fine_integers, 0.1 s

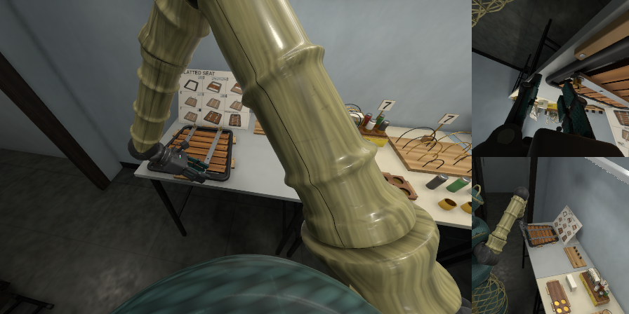R 586 -35 67, -10 -70 -70, 99 -15 1, 42. Base. Head -18 45. Camera 127 -26 594, 67 -22 -71, -31 -95 0
58578,-3518,6696,19049,16306,-7870,4200,0,0,0,-3158,7851

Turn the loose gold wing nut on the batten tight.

60562,-2139,6493,19060,16381,-7906,4202,-20,0,3,-3137,7850
